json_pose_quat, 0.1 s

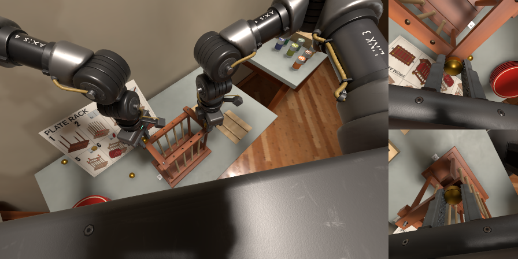R 398 -116 1066, 0 0 -100, -99 -15 0, 24. L 378 120 1066, 0 0 -100, -87 48 0, 26. Base. Head -11 61. Camera 115 -12 1574, 47 -9 -88, -18 -98 0
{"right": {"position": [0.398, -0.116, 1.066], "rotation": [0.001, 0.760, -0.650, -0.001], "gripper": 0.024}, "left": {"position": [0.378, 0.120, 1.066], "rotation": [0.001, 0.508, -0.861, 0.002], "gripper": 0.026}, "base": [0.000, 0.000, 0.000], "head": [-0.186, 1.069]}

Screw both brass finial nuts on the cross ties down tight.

{"right": {"position": [0.398, -0.116, 1.067], "rotation": [0.000, 0.577, -0.817, -0.001], "gripper": 0.000}, "left": {"position": [0.379, 0.120, 1.067], "rotation": [0.000, 0.279, -0.960, 0.003], "gripper": 0.000}}
